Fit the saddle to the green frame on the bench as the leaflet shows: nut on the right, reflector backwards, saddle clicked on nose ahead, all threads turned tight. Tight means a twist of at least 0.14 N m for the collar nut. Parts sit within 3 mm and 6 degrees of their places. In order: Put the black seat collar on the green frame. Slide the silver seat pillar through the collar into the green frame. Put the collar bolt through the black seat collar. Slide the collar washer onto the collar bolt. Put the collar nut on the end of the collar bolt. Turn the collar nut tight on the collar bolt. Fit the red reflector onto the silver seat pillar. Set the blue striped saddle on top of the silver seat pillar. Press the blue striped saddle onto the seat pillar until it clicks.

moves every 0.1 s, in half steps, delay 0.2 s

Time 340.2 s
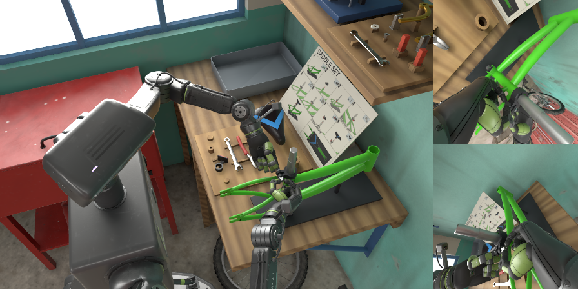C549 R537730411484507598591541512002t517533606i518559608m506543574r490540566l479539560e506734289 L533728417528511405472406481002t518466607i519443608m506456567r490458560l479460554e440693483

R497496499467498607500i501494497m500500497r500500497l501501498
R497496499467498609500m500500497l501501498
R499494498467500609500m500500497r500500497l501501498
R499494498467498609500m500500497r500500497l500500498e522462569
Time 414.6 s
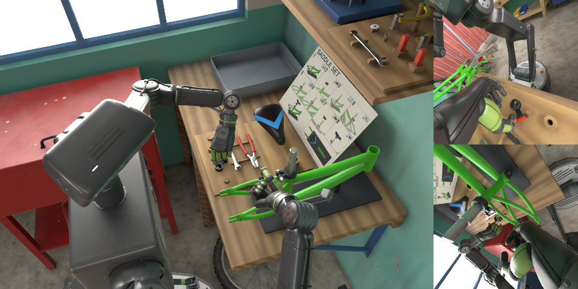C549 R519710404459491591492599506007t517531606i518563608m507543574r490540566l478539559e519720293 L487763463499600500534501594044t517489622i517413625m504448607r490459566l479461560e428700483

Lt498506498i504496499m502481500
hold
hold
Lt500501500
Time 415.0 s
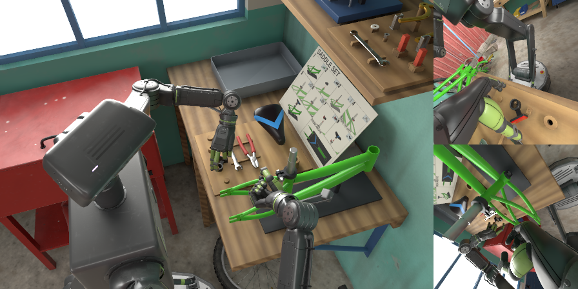C549 R519710404459491591492599506007t517531606i518563608m507543574r490540566l478539559e519720293 L487763463499600500534501594096t515511623i523397625m506394625r490459566l479461560e428700483

hold
hold
hold
Lt500494502i501503500m500506500
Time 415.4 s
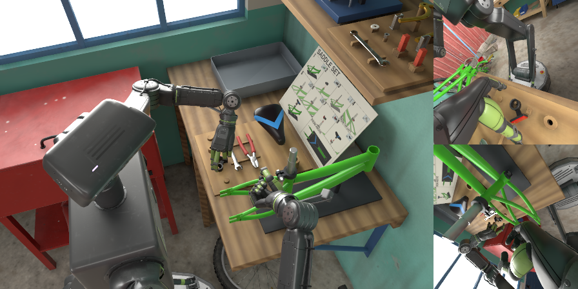C549 R519710404459491591492599506007t517531606i518563608m507543574r490540566l478539559e519720293 L487763463499600500534501594096t515513623i523399626m506394625r490459566l479461560e428700483

Lt500488502i501509500m500512500
Lm500512500
Lt500498501i500497499m500501500
Lt500495500i500497499m500502500r500500498l500500499
Lt500498499i500502499m500503500r500501500l500499500
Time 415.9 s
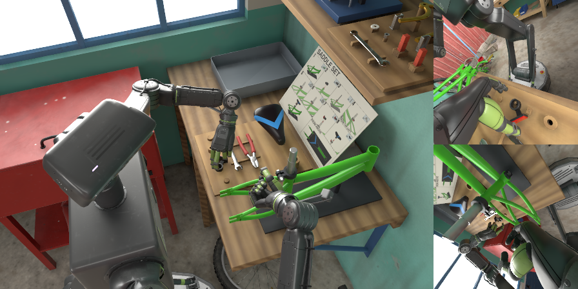C549 R519710404459491591492599506007t517531606i518563608m507543574r490540566l478539559e519720293 L487763463499600500534501594080t515501625i524408626m506405625r490459566l479461560e428700483

Lt500498499i500502499l500500501
Lt500499499i500503499r500500501l500500501
Lt500497500i500501500m500503500l500501500
Lt500499500m500501500
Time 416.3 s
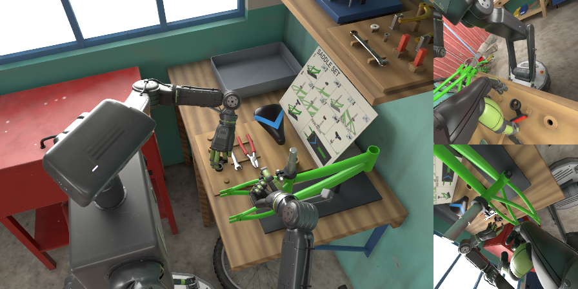C549 R519710404459491591492599506007t517531606i518563608m507543574r490540566l478539559e519720293 L487763463499600500534501594075t515498624i524408625m506409625r490460566l479461560e428700483

Lm500499500
Lm500499500
hold
L499500498500502500500
L499514498500506500500
L500528500500508500500
L500530500500506500500
L500526500500504500500
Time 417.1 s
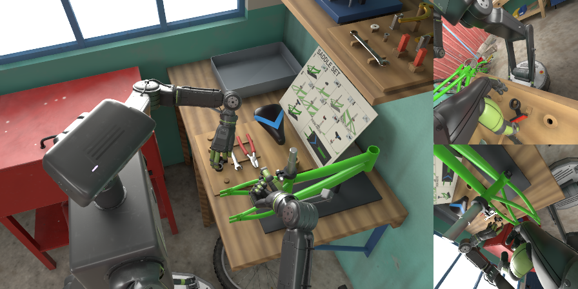C549 R519710404459491591492599506007t517531606i518563608m507543574r490540566l478539559e519720293 L487765463499600500537501593076t515499624i524408625m506408625r490460566l478461560e429702482

L499524498
L497522497
L497512497
L499502498
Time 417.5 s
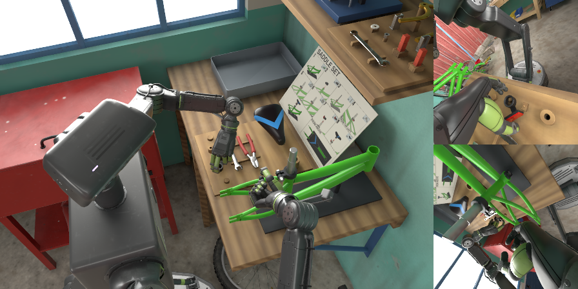C549 R519710404459491591492599506007t517531606i518563608m507543574r490540566l478539559e519720293 L487772464499600499539501592076t515499624i524408625m506408625r490460566l478461560e430705481

hold
Lt500488500i500512500m500512500
hold
Lt500488500i500511500m500512500
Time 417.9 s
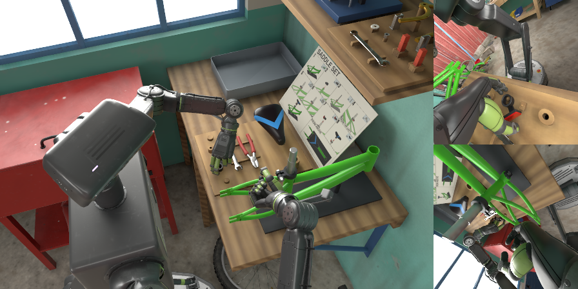C549 R519710404459491591492599506007t517531606i518563608m507543574r490540566l478539559e519720293 L487773464499600499539501592076t515498624i524408625m506408625r490460566l478461560e431705481

Lt499500500i500501500m500501500
Lt500496500i500502500m500502500r500500499l500499499
Lt501490499i499504500m500504499r500500497l501499498
Lt501486498i499507499m500507498l501499497
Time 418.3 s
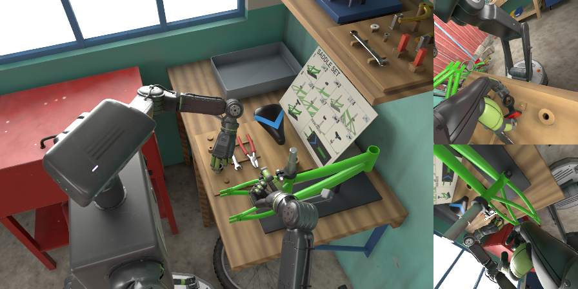C549 R519710404459491591492599506007t517531606i518563608m507543574r490540566l478539559e519720293 L487773464499600499539501592056t515489625i524419626m506419626r490460566l478461559e431705481

Lr500500497
Lt500486498i500509499m500509498r500500497l501500498
Lt501485499m500508499r500500497l500500498
Lr500500497l500500498
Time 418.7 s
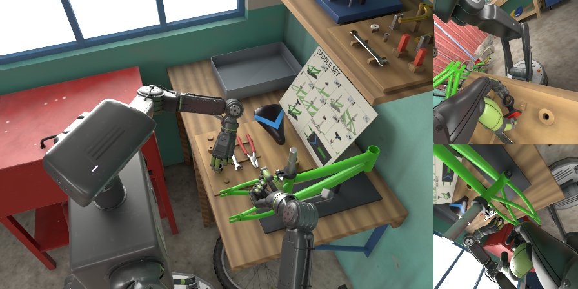C549 R519710404459491591492599506007t517531606i518563608m507543574r490540566l478539559e519720293 L487773464499600499539501592052t515487624i524420625m506420625r490460562l479460556e431705481

Lr500500497l500500498
hold
L499486496r500499497l500499498
L499464496
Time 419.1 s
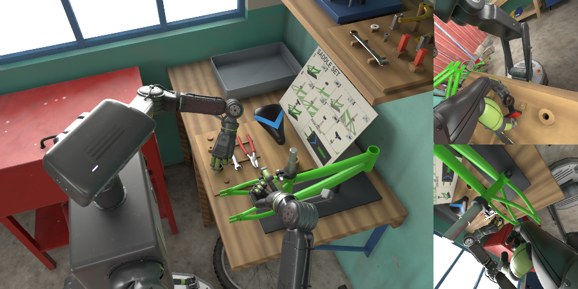C549 R519710404459491591492599506007t517531606i518563608m507543574r490540566l478539559e519720293 L487773464499600499539501592052t515487625i524420625m506421625r490460559l479460554e431705481

L504444494500492500500
L510434487500478500500r499499499l500499499e487470511
L515430483500468500500
L518430480500464500500
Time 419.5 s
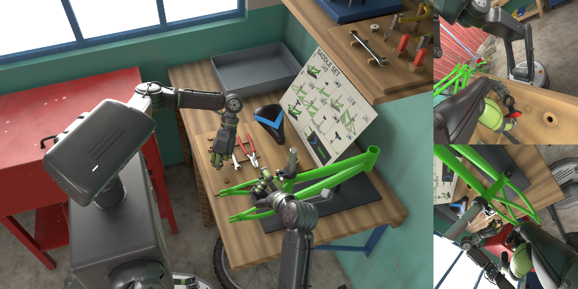C549 R519710404459491591492599506007t517531606i518563608m507543574r490540566l478539559e519720293 L489763463499600499532501595052t515487625i524420625m506421625r490459557l478459552e429701483

L520432479500464500500r500498499l500499499
L521436477500464500500
L521436477500462500500
L520434479500462500500
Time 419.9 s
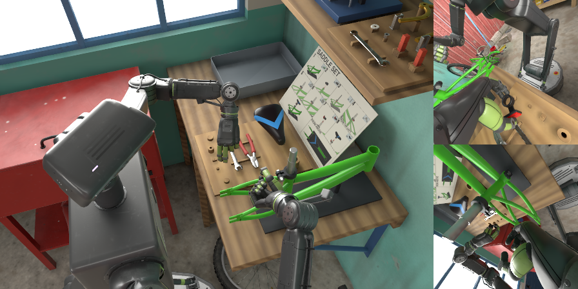C549 R519710404459491591492599506007t517531606i518563608m507543574r490540566l478539559e519720293 L493749458499600500506501600052t515487625i524420625m506421625r490457556l478458551e425695484

L520434479500464500500
L519436478499464498500
L519434478499462498500
L519434478500464500500
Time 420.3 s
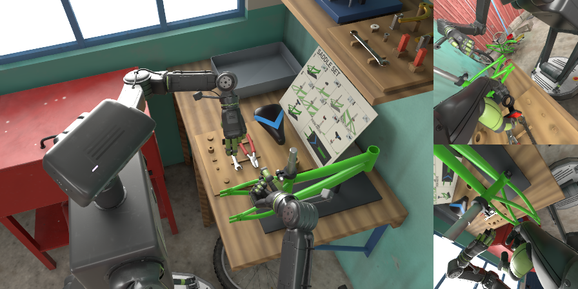C549 R519710404459491591492599506007t517531606i518563608m507543574r490540566l478539559e519720293 L497736455499600500481500598052t515487625i524420625m506421625r490457556l478458551e423692485

L523428476500464500500
L528424472500462500500
L529424469500462500500
L529424469500462500500e524490501
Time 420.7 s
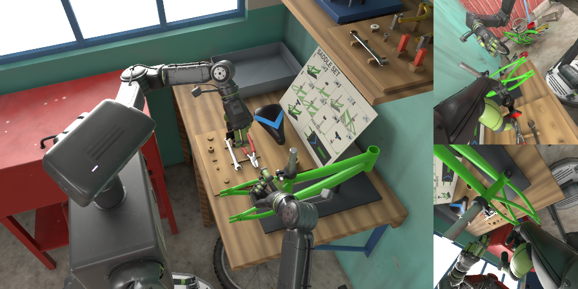C549 R519710404459491591492599506007t517531606i518563608m507543574r490540566l478539559e519720293 L503720449500600499451500587052t515487625i524420625m506421625r490457556l478458551e423688486

L527430470500462500500e532486500
L527436470500462500500
L526444468500464500500
L529448469500464500500
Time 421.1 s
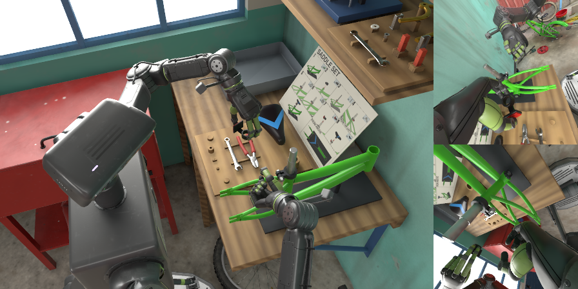C549 R519710404459491591492599506007t517531606i518563608m507543574r490540566l478539559e519720293 L510705443500600500429500570052t515487625i524420625m506421625r490457556l478458551e430685486

L529454469500462500500
L529458469500462500500
L527464470500462500500
L527470470500462500500
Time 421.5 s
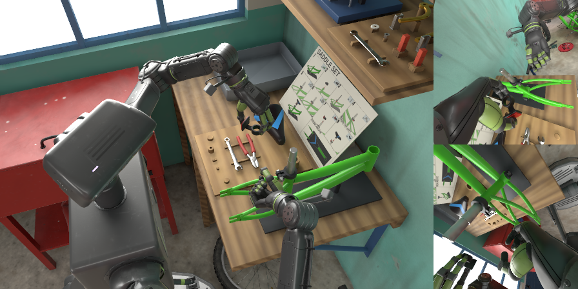C549 R519710404459491591492599506007t517531606i518563608m507543574r490540566l478539559e519720293 L517695437500600500412500547052t515487625i524420625m506421625r490457556l478458551e441683484

L527474470499462498500
L529480469500464500500
L530486467500464500500
L533490464500462500500
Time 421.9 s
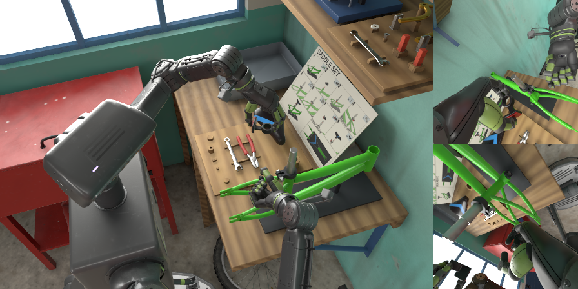C549 R519710404459491591492599506007t517531606i518563608m507543574r490540566l478539559e519720293 L522690432500600500403500524052t515487625i524420625m506421625r490457556l478458551e450681482

L536494460500462500500
L543494455500462500500
L546498452500464500500
Re500498500 L545502455500464500500e561472457
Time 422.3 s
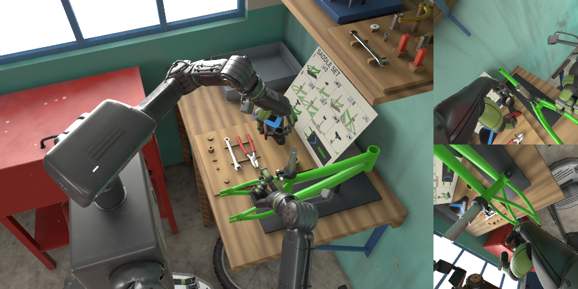C549 R519710404459491591492599506007t517531606i518563608m507543574r490540566l478539559e519720293 L532688423500600499400500492052t515487625i524420625m506421625r490457556l478458551e467677474

L534512465500472500500e536470471
L518524480501486497500t502484498i498508499
L505526492
L499514496500500500500
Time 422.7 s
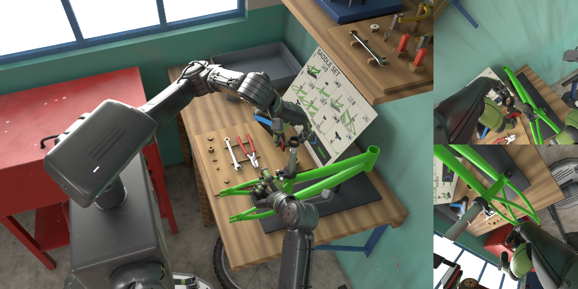C549 R519710404459491591492599507007t517531606i518563608m507543574r490540566l478539559e519720293 L540691416500600500404500473052t515487625i524420625m506421625r490457556l478458551e476673467

L497500499
hold
hold
hold
hold
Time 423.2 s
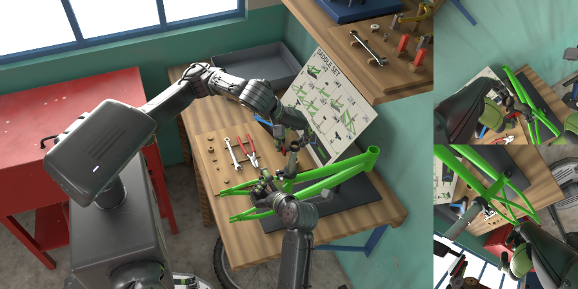C549 R519710404459491591492599506007t517531606i518563608m507543574r490540566l478539559e519720293 L540693415500600500404500473052t516487625i523420625m506421625r490457556l478458551e476674467

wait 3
L497502499
L497508499501500502500t500484498
L496510500
L497510499
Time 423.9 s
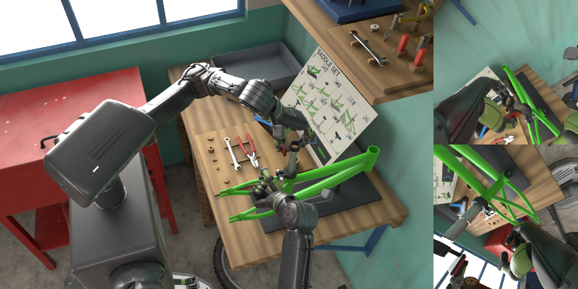C549 R519710404459491591492599506007t517531606i518563608m507543574r490540566l478539559e519720293 L540694416499600500404499473052t516487625i523420625m506421625r490457556l478458551e476675467

L497510499
L497510499
L497508499
L497508499
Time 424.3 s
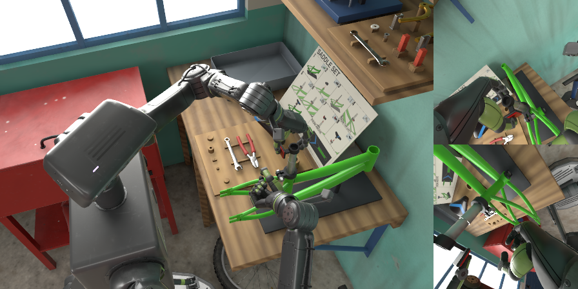C549 R519710404459491591492599506007t517531606i518563608m507543574r490540566l478539559e519720293 L540697416499600500404499473052t516487625i523420625m506421625r490457556l478458551e475676468

L497508499
L497510499
L497510499
L499510498
